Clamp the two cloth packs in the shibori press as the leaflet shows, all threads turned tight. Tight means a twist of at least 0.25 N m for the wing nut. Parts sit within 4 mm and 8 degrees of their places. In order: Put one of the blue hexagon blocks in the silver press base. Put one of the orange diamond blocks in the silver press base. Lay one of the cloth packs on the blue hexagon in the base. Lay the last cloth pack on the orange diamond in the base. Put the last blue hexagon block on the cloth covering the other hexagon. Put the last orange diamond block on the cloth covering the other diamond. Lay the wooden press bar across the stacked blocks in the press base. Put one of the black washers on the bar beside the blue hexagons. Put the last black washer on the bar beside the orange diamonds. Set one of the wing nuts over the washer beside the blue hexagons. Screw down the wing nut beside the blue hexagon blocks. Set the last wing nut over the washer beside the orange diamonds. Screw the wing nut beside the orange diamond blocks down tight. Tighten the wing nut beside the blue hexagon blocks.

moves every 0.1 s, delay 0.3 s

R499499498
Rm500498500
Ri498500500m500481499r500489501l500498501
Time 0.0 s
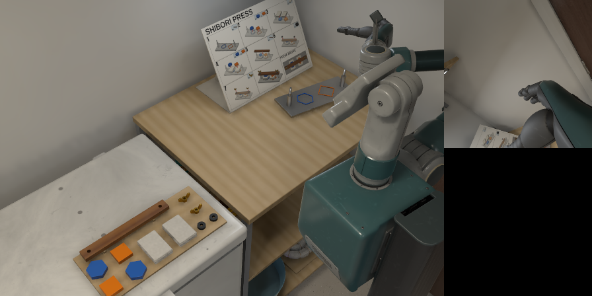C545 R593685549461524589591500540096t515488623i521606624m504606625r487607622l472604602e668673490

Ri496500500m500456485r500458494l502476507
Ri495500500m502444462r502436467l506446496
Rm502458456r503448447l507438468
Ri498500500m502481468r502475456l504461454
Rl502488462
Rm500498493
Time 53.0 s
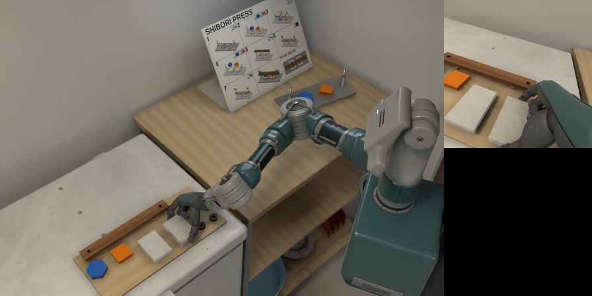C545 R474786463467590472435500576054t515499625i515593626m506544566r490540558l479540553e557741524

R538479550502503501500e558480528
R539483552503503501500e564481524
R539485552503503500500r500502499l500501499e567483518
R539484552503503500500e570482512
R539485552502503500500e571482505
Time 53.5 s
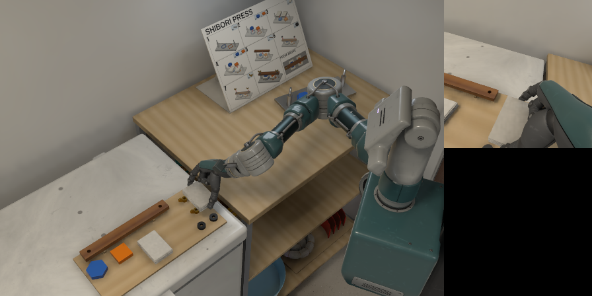C545 R491774486464591477439496579055t515499625i515593626m506545563r490541557l478541552e582732537

R539486553502503500500e572480499
R539486553502503500500
R540487553502503500500
R540489554502503500500
R540491554501503500500
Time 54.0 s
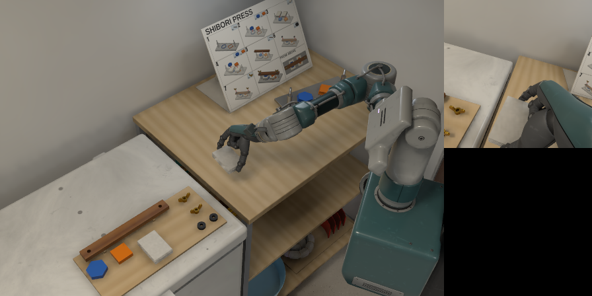C545 R511766514463591482444493582055t515499625i515593626m506545563r490543556l478542551e618722538

R539493554500503500500
R539494555500503500500
R540496555500502500500e537491477
R540497555499502500500e529494480
R540499555498502500500e521494484
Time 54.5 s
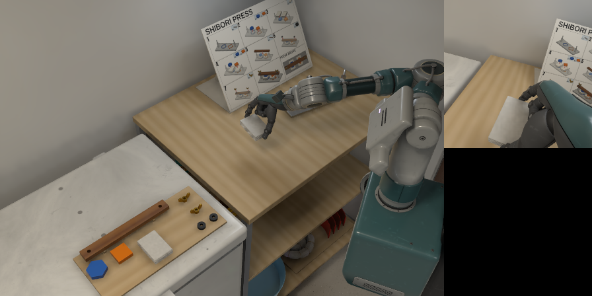C545 R531762543463592485448493585055t515499625i515593626m506545563r490543556l478542551e646715527

R540500555498502500500e515496488
R540501555e510499492
R539501554498501500500e504503497
R539503554498502500500e499505501
R539507554498502500500e494510506
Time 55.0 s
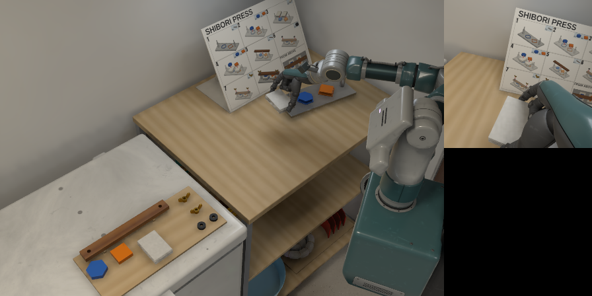C545 R552762572462591483450495587055t515499625i515593626m506545563r490543556l478542551e657713519

R538511553498501500500
R532522545499501500500
R525533535499501500500
R514536520
R505531507
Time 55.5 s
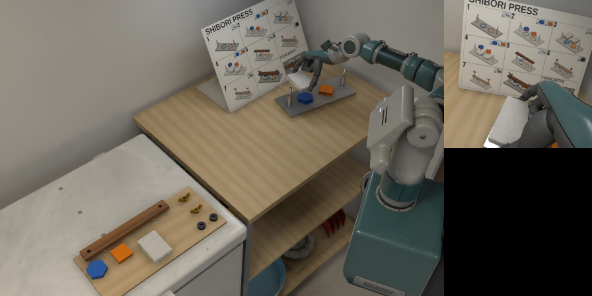C545 R572768599461590480453499588055t515499625i515593626m506545563r490543556l478542551e653717522

R500519499501501499500
hold
hold
hold
hold
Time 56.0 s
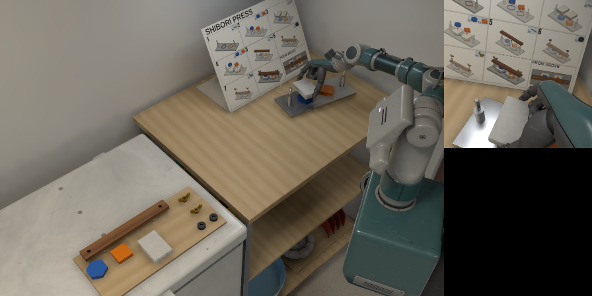C545 R576781605461590480454500589055t515499625i515593626m506545563r490543556l478542551e650719525

R500499498
hold
R499498497
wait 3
R501504498
R502509498
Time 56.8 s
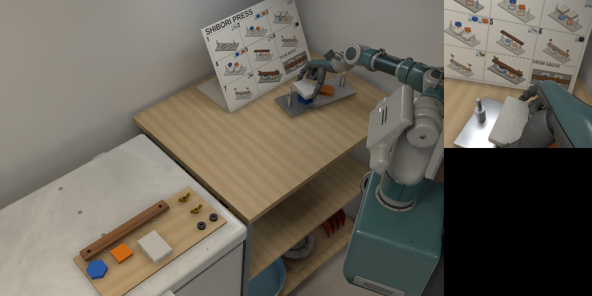C545 R575780605461590480454500589055t515499625i515593626m506545563r490543556l478542551e650719525

R501510498
R500509498
R500506498
R500505498
hold
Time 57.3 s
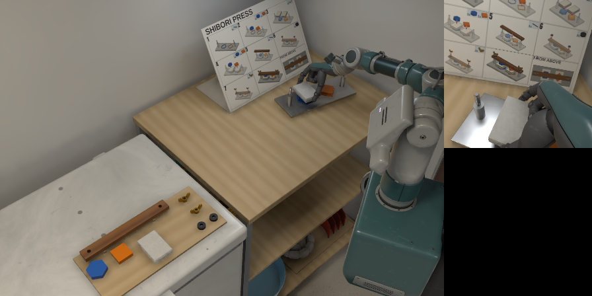C545 R576784604461590480454500589055t515499625i515593626m506545563r490543556l478542551e649719525

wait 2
Rt501508501i500492501
Rt499500500i500499500
Rt500499500i500501500
Rt500498500i500501500
Rt500498500i500502500
Rt500498500i500502500
Rt500493499i500509499m500499504r500498504l500499503
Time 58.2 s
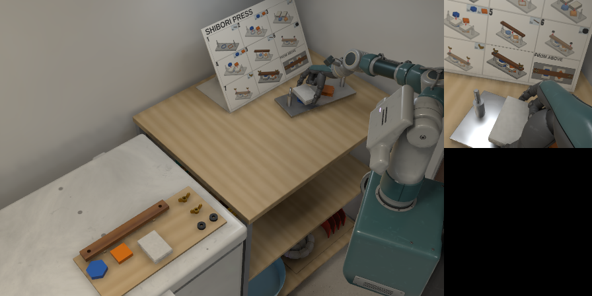C545 R576786604461590480454500589059t515496624i515596625m506545563r490543556l478542551e649719525

Rm500499507r500499503
Rt500495499i501506499m500498507r500498507l501498506
Rm500500506l500499503
Rm500500505r500500504l500500503
Rr500500502l500500502
Rr500500502
hold
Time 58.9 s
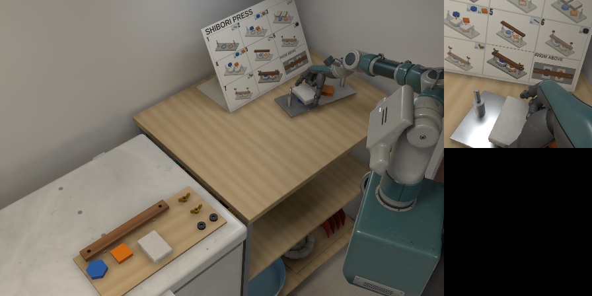C545 R576786604461590480454500589070t515489623i515604624m506543571r490541563l478540556e649719525

Rr500500502l501500501
Rr500499501
hold
Rl500499501
R500492499
R500481498
R500478498
hold
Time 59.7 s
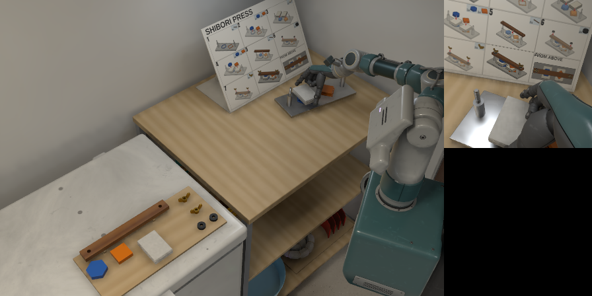C545 R576786604461590480454500589070t515489623i516604624m506543574r490540566l479539559e649719525

R500496499
hold
hold
R499486497500498500500t500504501i499495501
R497474494500495500500t500510501i499489501
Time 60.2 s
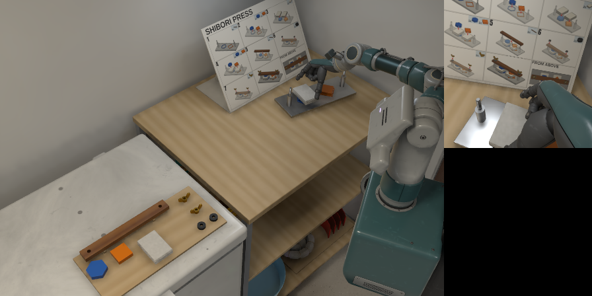C545 R576780604461590480454500589070t515489623i516604624m506543574r490540566l479539559e650718524

R486470480500491500500t500512501i500488501
R473474464501487501500t500512500i500489500
R464481453501484501500t500504500i500496500
R461488448501483500500t500504500i500497500
R459493446500483500500t500503500i500496500
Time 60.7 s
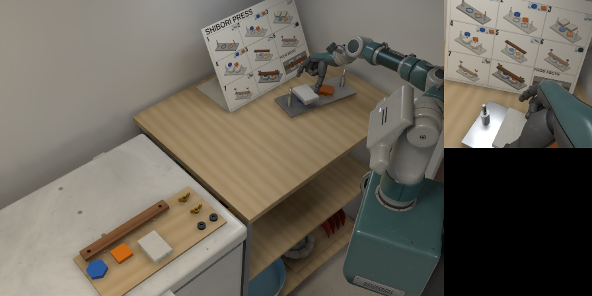C545 R572771599463590477446500584053t515500625i515593625m506543574r490540566l479539559e652717523

R459495446500483500500t500509500i500491500m500500498r500501498l500500498e494504505
R459497446500483501500t500499500i500499500m500501500r500501500l501500500
R459497446501483501500t500499500m500500501r500500501
R458497446501484500500i500505500l500500501
R458497446500484500500i500502500
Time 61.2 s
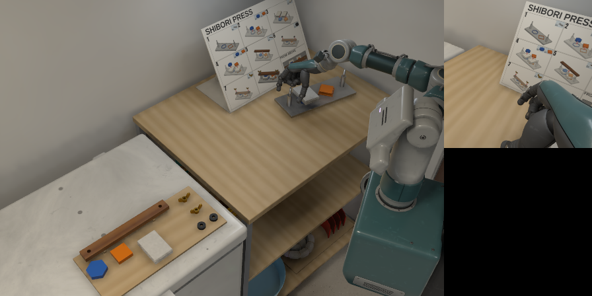C545 R552766573471590468423498564040t515508625i515584625m506543573r490540565l478539559e651718524

R459498446500483501500
R459499445500483501500
R459500445500484500500
R459501445500484500500
R459503446500483500500
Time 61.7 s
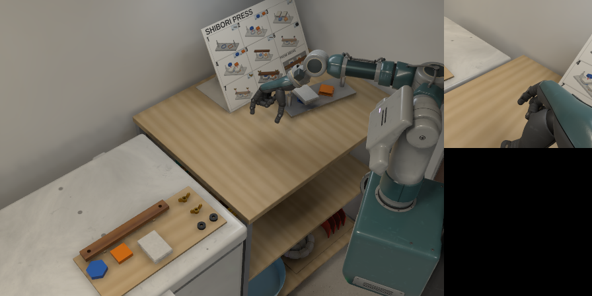C545 R531765545481590462408497539045t515505625i515588626m506543575r490540566l478539559e640718531

R459505446499483500500
R459506446499483500500
R460507446499483500500e446504509
R460509446499483499500
R459509446499483499500
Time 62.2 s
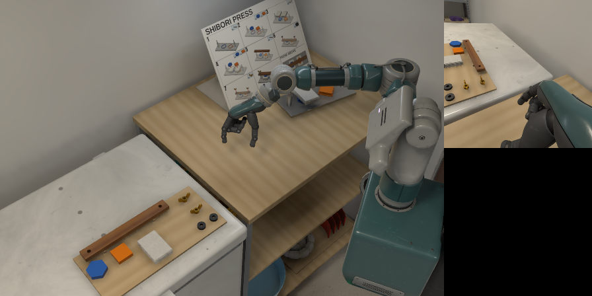C545 R509767517494590457400498510045t515505625i515588626m506543575r490540566l478539559e616722538

R460511446499483499500
R460511446499483500500
R460511446499482500500e436510484
R460512446499482499500e434511477
R459511446499483499500e434512470
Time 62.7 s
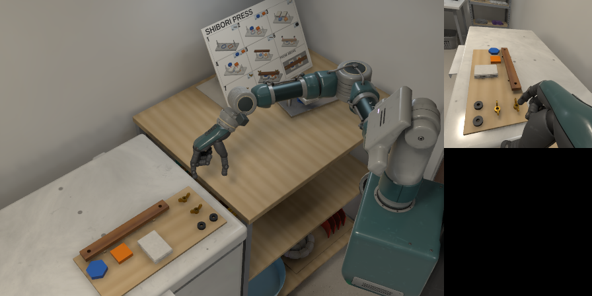C545 R489772490509589455402500478045t515505625i515588626m506543575r490540566l478539559e584726538

R460511446498483499500e436515463
R462511447498483500500e441514458
R465511451499485500500
R471508459500488500500
R479505470500491500500
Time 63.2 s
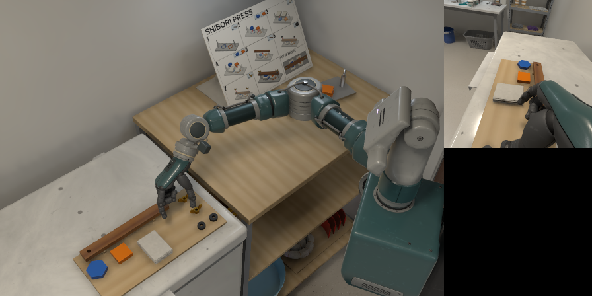C545 R468778463525587458414500448045t515505625i515588626m506543575r490540566l478539559e550732521

R490503484
hold
R501499499500500500500
R501499499
hold
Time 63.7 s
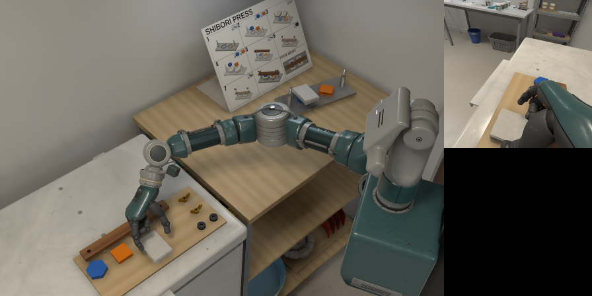C545 R456782448532587462424500435045t515505625i515588626m506543575r490540566l478539559e536735507

hold
hold
R501500500
hold
R501500500
hold
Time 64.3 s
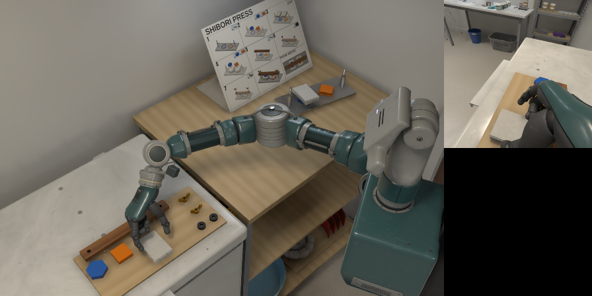C545 R457782448533587462424500435045t515505625i515588626m506543575r490540566l478539559e536735507

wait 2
R501507499
R501514500
R501517500
R501515499
R501512499
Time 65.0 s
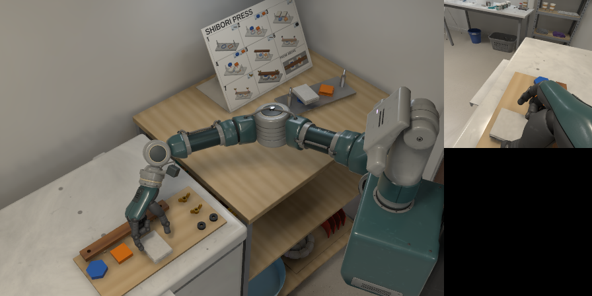C545 R457784448533587462424500435045t515505625i515588626m506543575r490540566l478539559e536737507

R501508499
hold
hold
hold
Rt500504500i500496500
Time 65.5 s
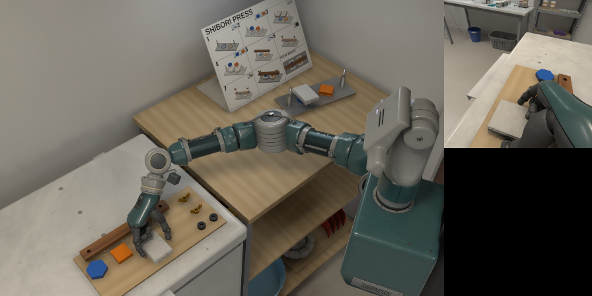C545 R457790449533587462424500435045t515505625i515588626m506543575r490540566l478539559e537740506

hold
Ri500496500
Rt500503500i500496500
Rt500503500i500496500
Rt500503500i500495500
Rt500503500i500499500
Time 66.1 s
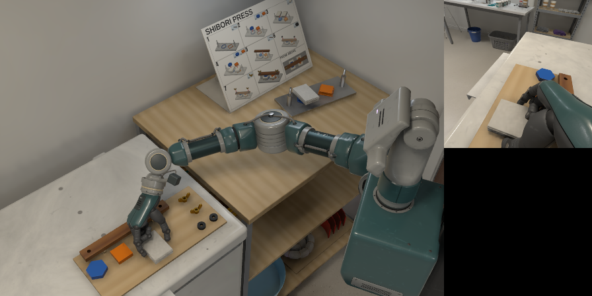C545 R457790449533587462424500435039t515509625i515583626m506543575r490540566l478539559e537740506

Rt500504500i500495500m500500499r500500499
Rt500510499i501489499m500500497r500500497l501501498
Rt501515498i502484498
Rt501515498m500500497r500500497l501501497
Rt501517498i501483497m500500497r500500497
Rm500500497r500500497l500500498
Rm500500497r500500497l500500498
Rm500500497r500500497l500500498
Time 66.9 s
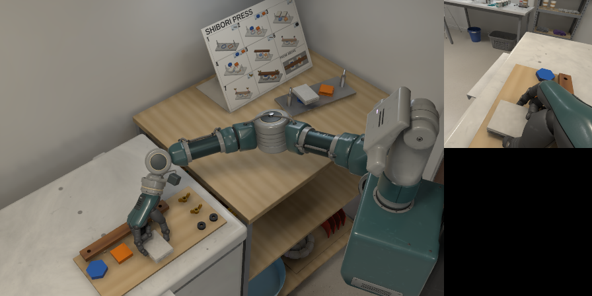C545 R457790449533587462424500435035t515512624i515580625m506543571r490540563l479540556e537740506

R502493500500502500500e502495504
R505481502500507500500m500500497r500501497l500501498e507488514
R515473512500514501500e524482533
R531474528500521501500m500500497l500501498e546479550
R544480541500526500500
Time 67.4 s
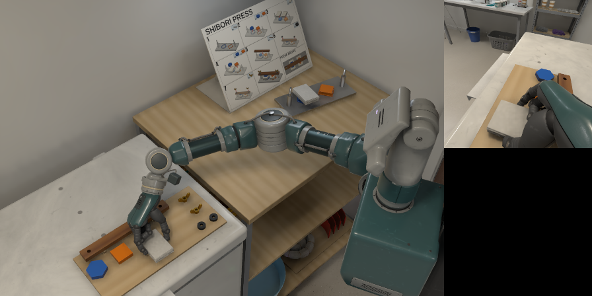C545 R457787449531587461422500438035t515512624i514579625m506543566r490540559l479540554e538737509

R550484546499529500500m500501498r499501499l500501498
R553489545499529500500
R553491544499529499500e577479531
R553492544499529499500m500501500r500502499e578481522
R553492545499530499500
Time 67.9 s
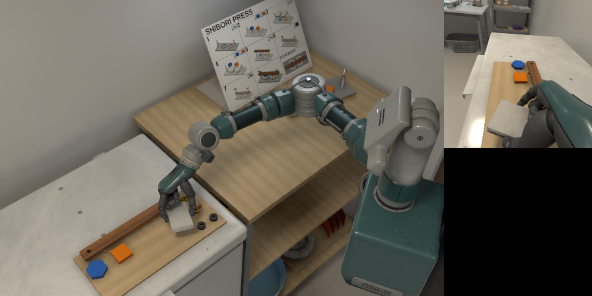C545 R478777469509587452402499479035t515512624i514579625m506544563r490541557l478542551e571726534

R553493545499530499500
R553493545500530499500
R552494546500530499500
R552494546500530499500
R551494547500530499500
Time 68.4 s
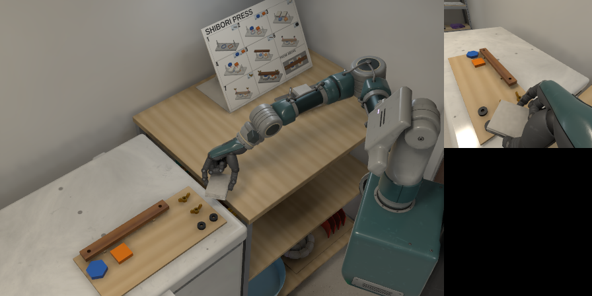C545 R504773493483586452405499532035t515512624i514579625m506545563r490543556l478542550e612721539

R550495548500529499500
R549497550500528499500
R547498551500528499500
R546499552500528499500
R544500552500528499500
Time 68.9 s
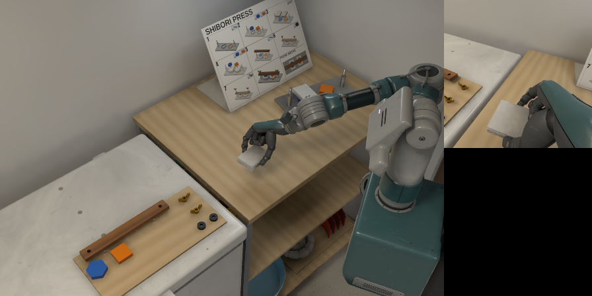C545 R529770518461586467434499575035t515512624i514579625m506545563r490543556l478542550e647720527

R542501553500528499500
R540502554500529500500
R539503554500529500500
R538504554500530500500
R537504555500530499500
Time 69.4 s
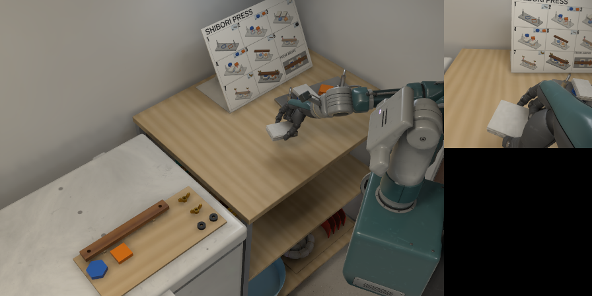C545 R552770547451586489479500598035t515512624i514579625m506545563r490543556l478542550e663718514

R537504555500531499500
R536504555500531500500
R536504555500531500500t500517498i503483498
R535504555500530500500
R535504555500530499500
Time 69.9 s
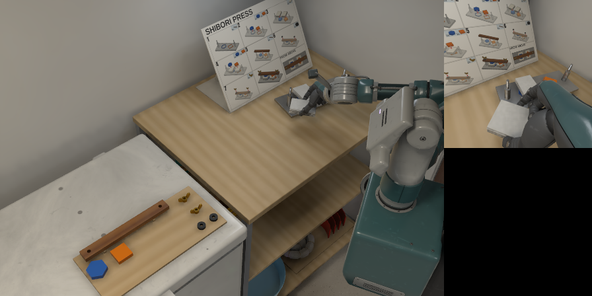C545 R572773577452586516533501595035t515512624i514579625m506545563r490543556l478542550e663718513

R534505553500529499500
R532507551500529500500
R526510541500526500500
R516514527500521500500
R507513513500514499500
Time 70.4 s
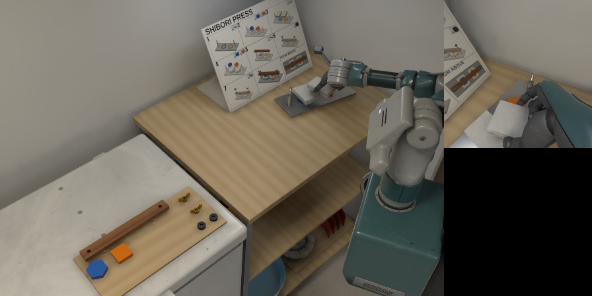C545 R591776606467586538576501565035t514512624i516579626m506545563r490543556l478542550e654718522

R502507504500507499500
hold
Rt502517498i500483497
hold
hold
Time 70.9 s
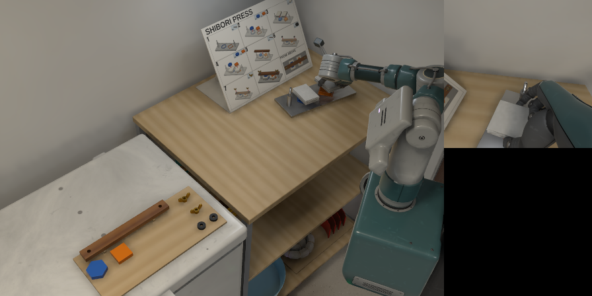C545 R596780614476587544588500547035t514512624i516579626m506545563r490543556l478542550e646719527

hold
R499498499
hold
hold
hold
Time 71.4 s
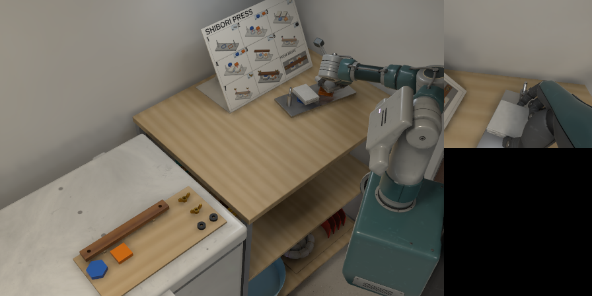C545 R596780614477587544588500547035t515512624i514579625m506545563r490543556l478542550e646719527

R500504500
R501509501
R501510501
R500508499
R500507498
R500505498
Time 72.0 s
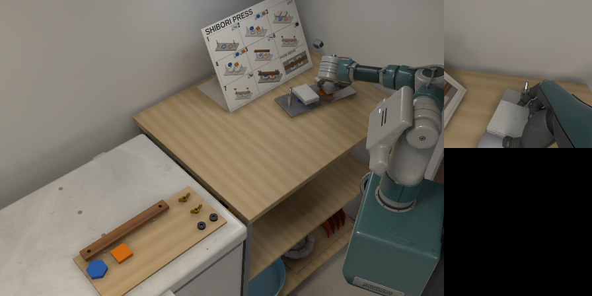C545 R596783615476587544588500547035t515512624i514579625m506545563r490543556l478542550e645719528

R500503499
hold
hold
R500499499t501513499i502488499
Rt500504500i500496500
